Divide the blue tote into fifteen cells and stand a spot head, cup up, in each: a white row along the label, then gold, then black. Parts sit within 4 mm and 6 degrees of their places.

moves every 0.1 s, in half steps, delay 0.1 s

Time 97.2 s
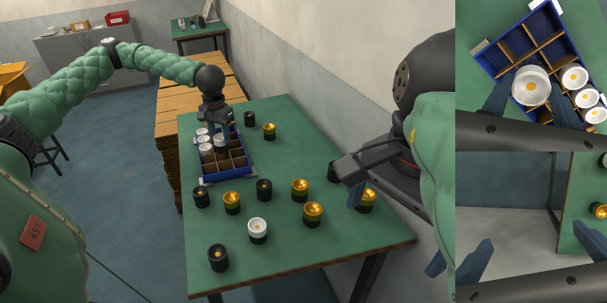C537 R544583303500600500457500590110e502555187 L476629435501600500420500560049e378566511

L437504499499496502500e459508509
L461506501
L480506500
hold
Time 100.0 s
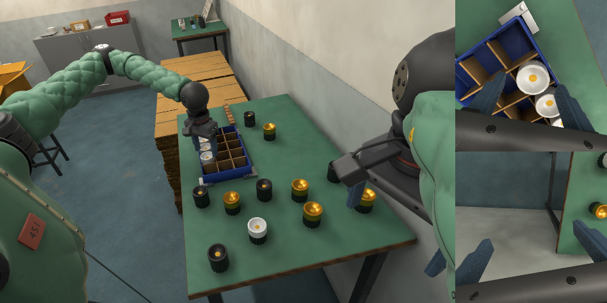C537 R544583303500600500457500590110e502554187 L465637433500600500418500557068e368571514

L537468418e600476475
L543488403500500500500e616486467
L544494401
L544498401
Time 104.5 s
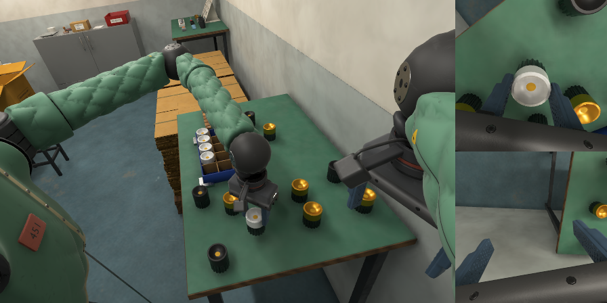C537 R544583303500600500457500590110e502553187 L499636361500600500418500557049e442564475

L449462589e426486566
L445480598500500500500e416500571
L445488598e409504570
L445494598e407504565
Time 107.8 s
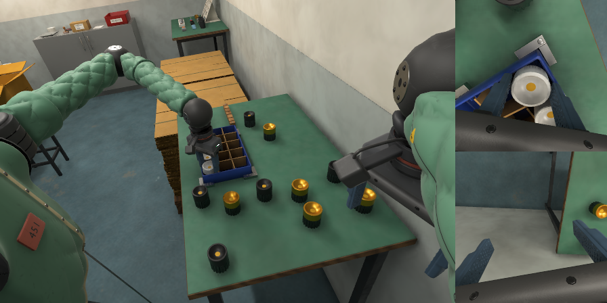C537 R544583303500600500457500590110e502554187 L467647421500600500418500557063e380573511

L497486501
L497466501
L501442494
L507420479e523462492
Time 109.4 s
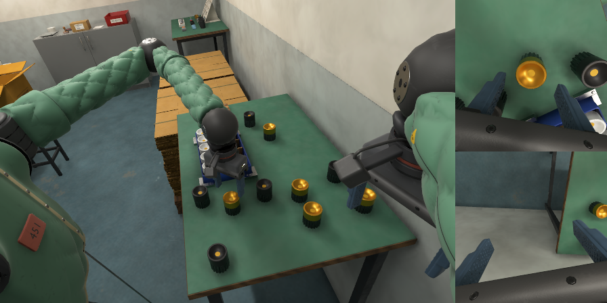C537 R544583303500600500457500590110e502554187 L485638383500600500418500557068e423566491

L497500501
hold
hold
hold
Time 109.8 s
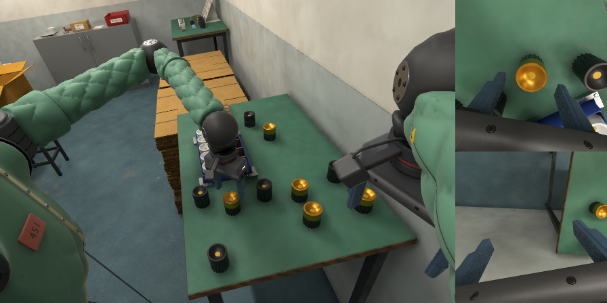C537 R544583303500600500457500590110e502554187 L485639382500600500418500557068e423567491

hold
hold
L497496503
hold
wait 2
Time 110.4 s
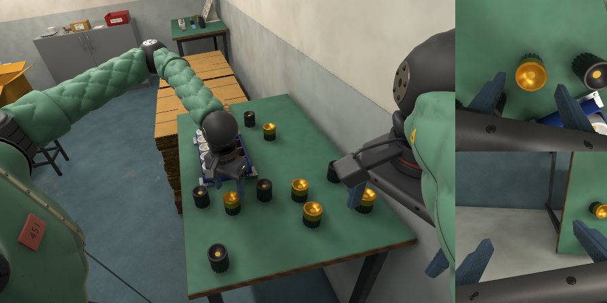C537 R544583303500600500457500590110e502554187 L485639383500600500418500557068e422567491

L497512501
L497524501
L497534503
L498536504
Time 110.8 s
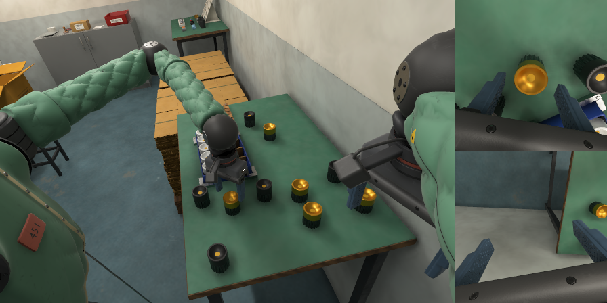C537 R544583303500600500457500590110e502554187 L485642383500600500418500557068e423569491

L497530501
L497516501
L497506501
hold
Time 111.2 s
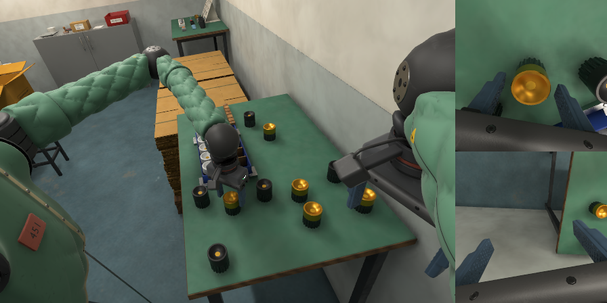C537 R544583303500600500457500590110e502554187 L485648383500600500418500557068e423573491

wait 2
L498496499500500500460
L498496499500500500460
L497498501500500500460
L497498501
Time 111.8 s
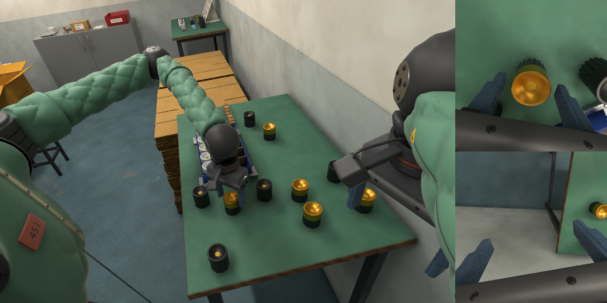C537 R544583303500600500457500590110e502554187 L485648383500600500418500557068e423573491

hold
hold
L497498501501500498460
L497498501501500498490
L497486501500500500490
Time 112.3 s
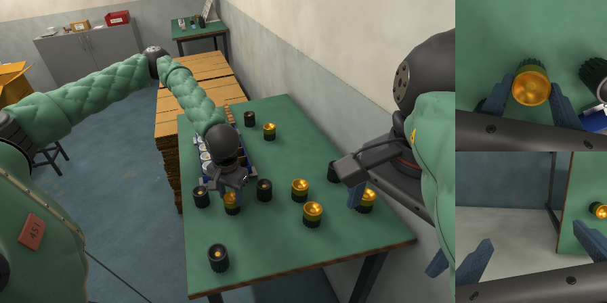C537 R544583303500600500457500590110e502554187 L485648383500600500418500557049e423573491

L497466503500500500490
L496440516e489468506
L493420536e468458519
L489422563e445466533
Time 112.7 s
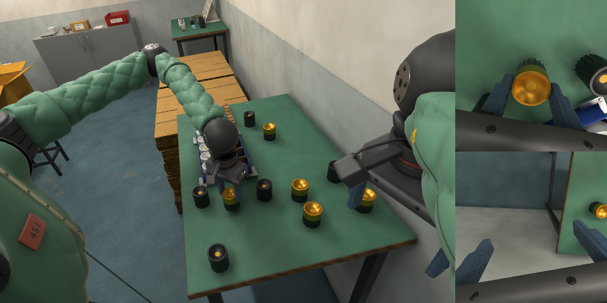C537 R544583303500600500457500590110e502554187 L485642384500600500418500557049e422570492

L484440584e425480544
L482460603e412486547
L482478610
L482490610
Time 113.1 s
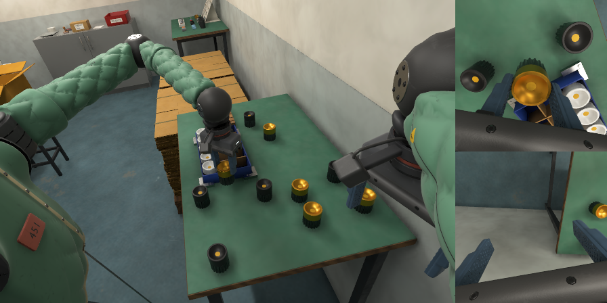C537 R544583303500600500457500590110e502554187 L482629404500600500418500557049e401563503

L484494610
L483498612500500500500e412508532
L482498610
L481496611
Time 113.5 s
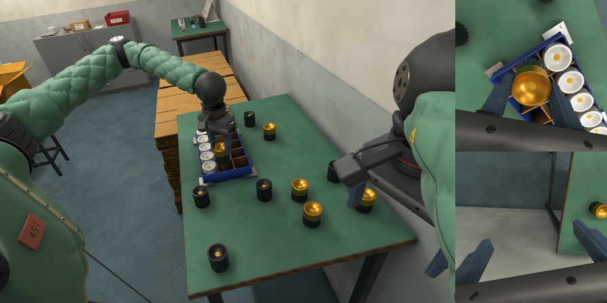C537 R544583303500600500457500590110e502554187 L479629424500600500418500557049e386565509

L481496611
L481498611e431508514
L483498612
L484496610
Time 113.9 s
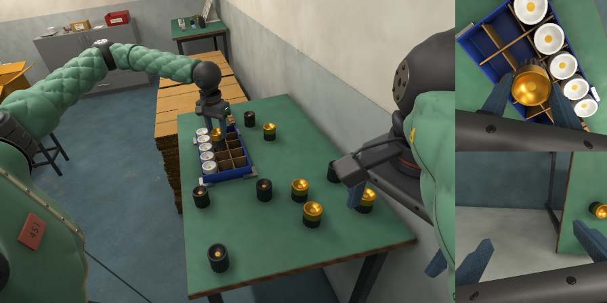C537 R544583303500600500457500590110e502554187 L475629447500600500418500557049e368567513

L482498610
L483498597e455506505
L485500587e469502502
L489500563
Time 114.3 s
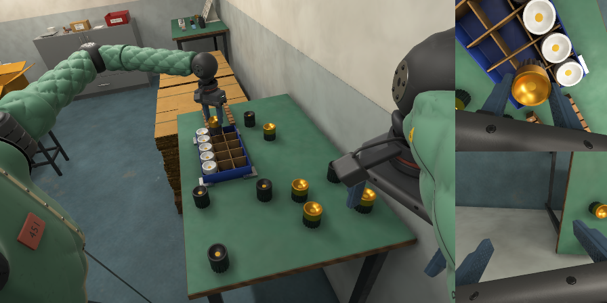C537 R544583303500600500457500590110e502554187 L472629469500600499418501557049e354568515

L492504538
L496504520
L498500506
hold
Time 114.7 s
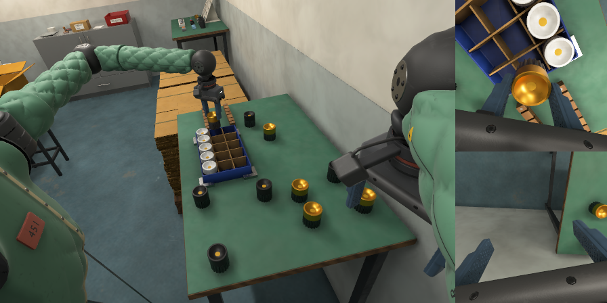C537 R544583303500600500457500590110e502554187 L471630479500600500418500557049e349569515

hold
hold
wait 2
L500496496
hold
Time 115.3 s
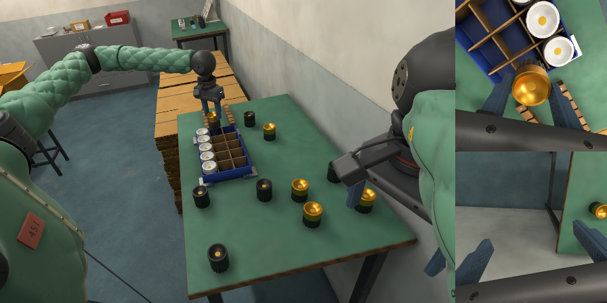C537 R544583303500600500457500590110e502554187 L471630479500600500418500557049e349569515

hold
hold
L498514499
L498532499
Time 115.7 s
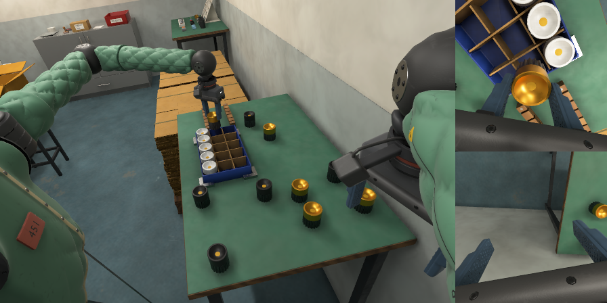C537 R544583303500600500457500590110e502554187 L471630479500600500418500557049e349569515

L498542499
L500542500
L498544499
L498546499
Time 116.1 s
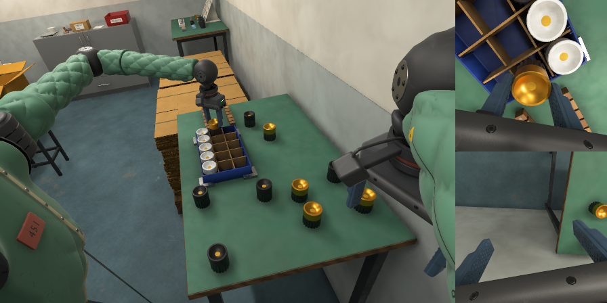C537 R544583303500600500457500590110e502554187 L471640479500600500418500557049e350572515

L498536499e518510499
L496526498e513502499
L498508499e513500499
hold
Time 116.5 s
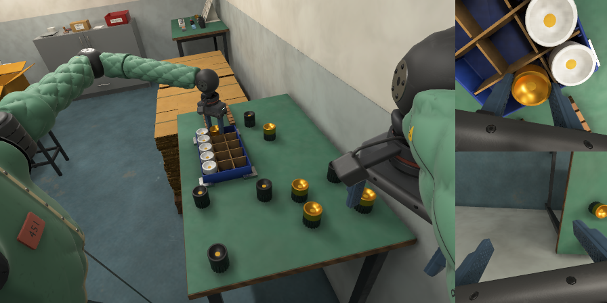C537 R544583303500600500457500590110e502554187 L471647479500600500418500557049e351574515

L498498499
hold
L498498499500500500519
hold
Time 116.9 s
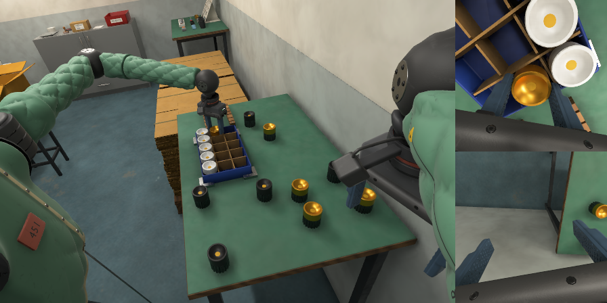C537 R544583303500600500457500590110e502554187 L471647479500600500418500557049e351574515

hold
hold
L498494499
L498478499
L498456499
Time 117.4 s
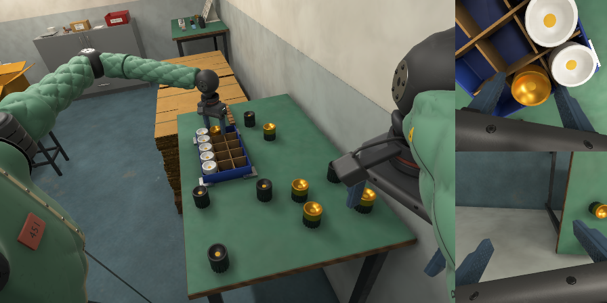C537 R544583303500600500457500590110e502554187 L471646479500600500418500557068e351574515

L503428499
L512412498
L542420494
L571446491e584474492
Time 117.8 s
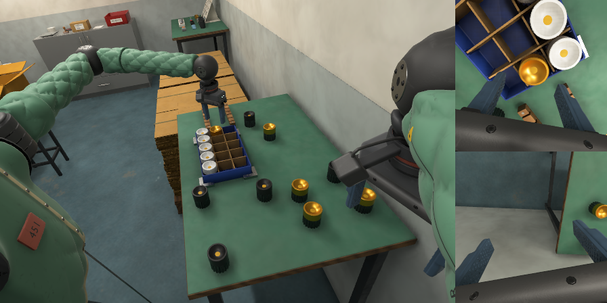C537 R544583303500600500457500590110e502554187 L473632479500600500418500557068e351571515

L593472490
L602488489
L605498488
L602496489e616496473
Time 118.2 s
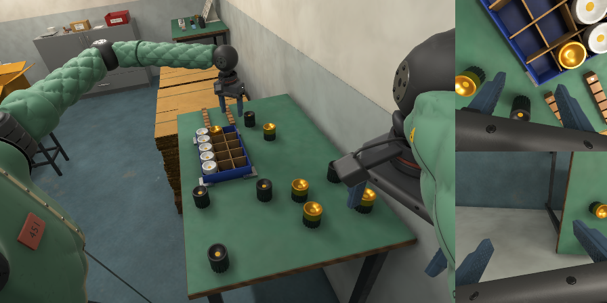C537 R544583303500600500457500590110e502554187 L493628477500600500418500557068e369567513

L602496489e608496470
L601498488e608498466
L598508490
L590520493
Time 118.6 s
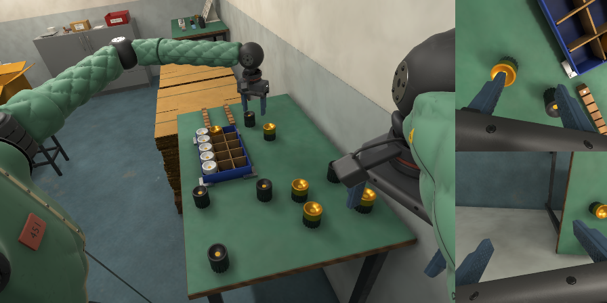C537 R544583303500600500457500590110e502554187 L515628474500600500418500557068e389566508

L558540496
L529548499
L508544501
L500526500
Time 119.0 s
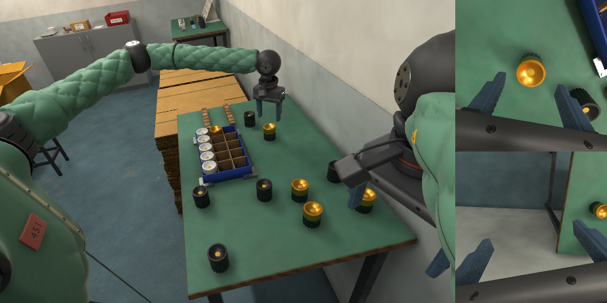C537 R544583303500600500457500590110e502554187 L526636473500600500418500557068e402569503

L498512499
hold
L497500501
hold
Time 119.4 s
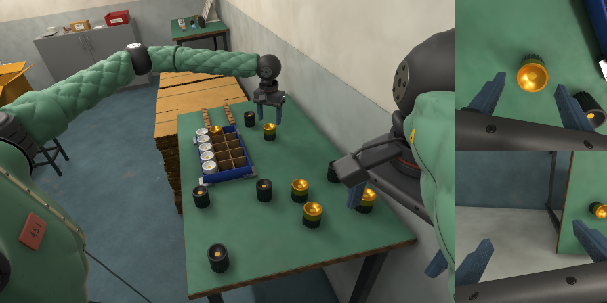C537 R544583303500600500457500590110e501554186 L526639473500600500418500557068e403571503

hold
hold
L497496503
L495496502
hold
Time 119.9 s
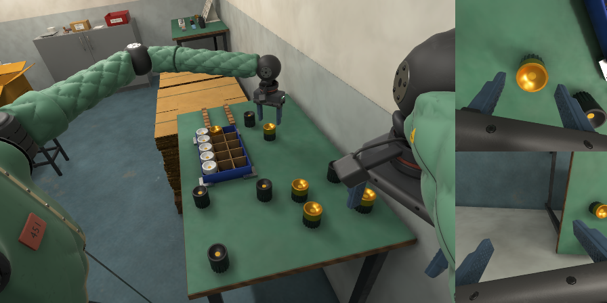C537 R544583303500600500457500590110e502554187 L526639473500600500418500557068e403571503

L497498501
hold
hold
L497510501e514502493
L497524503e518512493
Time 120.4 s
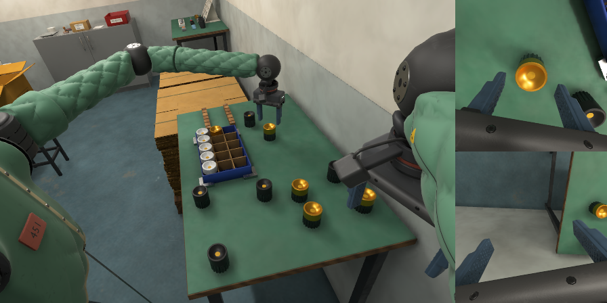C537 R544583303500600500457500590110e502554187 L526639474500600500418500557068e402571503

L497534503e516522494
L498534504e518522493
L497530501
L498516499
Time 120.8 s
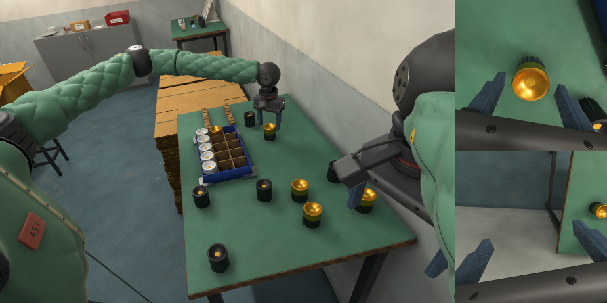C537 R544583303500600500457500590110e502554187 L526647474500600500418500557068e403573503

L496506498
hold
L497498501
hold
hold
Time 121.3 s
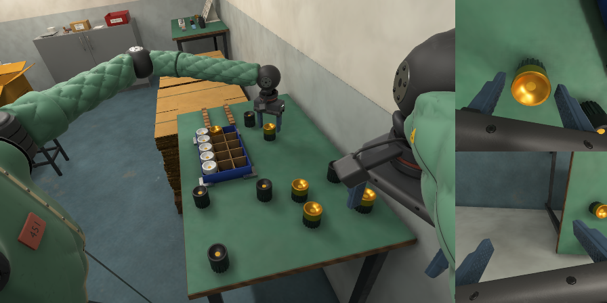C537 R544583303500600500457500590110e502554186 L526648474500600500418500557068e403574503

hold
L497498501500500500460
L497496501500500500460
L497496501500500500460
L497496501500500500460
L497498501500500500490
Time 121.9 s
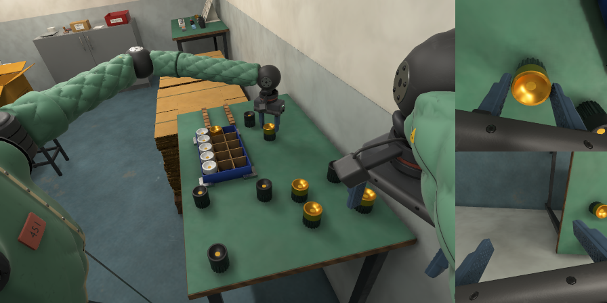C537 R544583303500600500457500590110e502554187 L526648474500600500418500557049e403574503

L497498501500500500490
L496486500500500500490
L496464500
L482436497
L457418493e476470510
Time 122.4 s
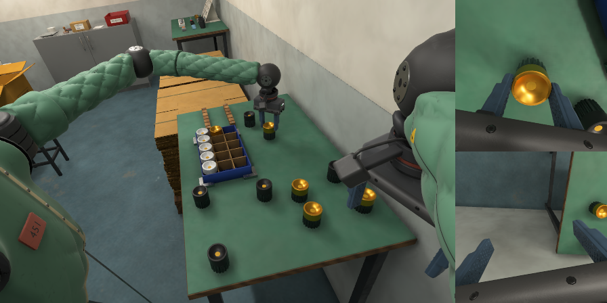C537 R544583303500600500457500590110e502554187 L526646474500600500418500557049e403573503

L429418489e453468519
L406440486e435482525
L392464484e424492526
L385484484e417504526
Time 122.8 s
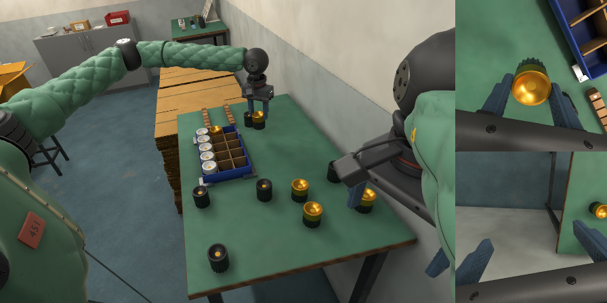C537 R544583303500600500457500590110e502553186 L513631472500600501418500557049e391567507

L385492484e416506523
L386498482e418506519
L392500482e419504516
L405500483
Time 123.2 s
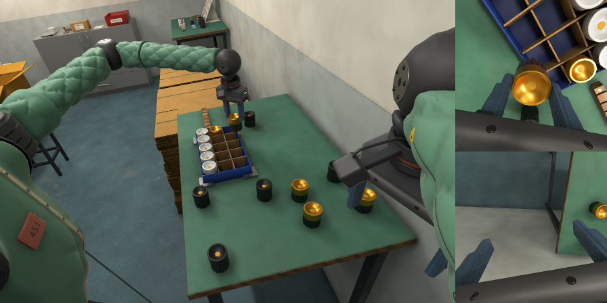C537 R544583303500600500457500590110e502554187 L490629468500600500418500557049e371567513

L429502489
L453506493
L476506496
L490502498
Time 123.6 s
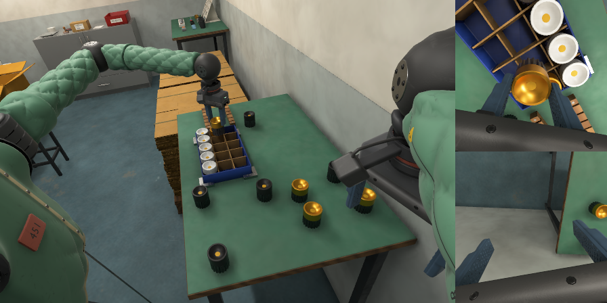C537 R544583303500600500457500590110e502555187 L474630465500600500418500557049e358568515

hold
hold
hold
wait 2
L501498498
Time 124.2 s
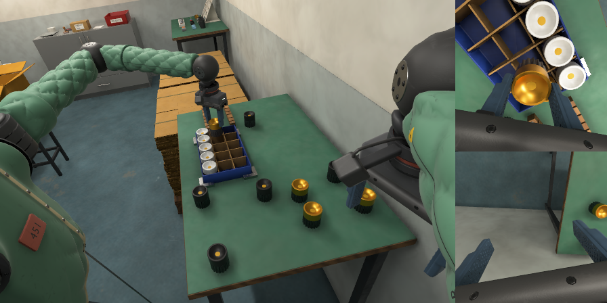C537 R544583303500600500457500590110e502555187 L473630465500600500418500557049e357568515

hold
hold
hold
L496512498
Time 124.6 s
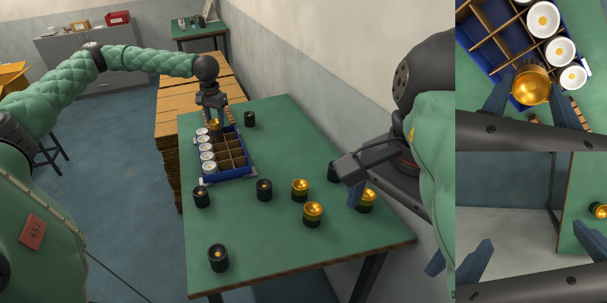C537 R544583303500600500457500590110e502555187 L474631465500600500418500557049e357568515

L497530501
L497542501
L498542499
L498546499e515516500
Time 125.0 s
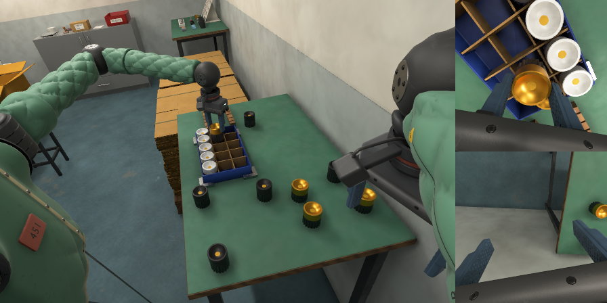C537 R544583303500600500457500590110e502555187 L473637465500600500418500557049e357570515

L498546499e513512499
L498536499
L498526499
L500506500
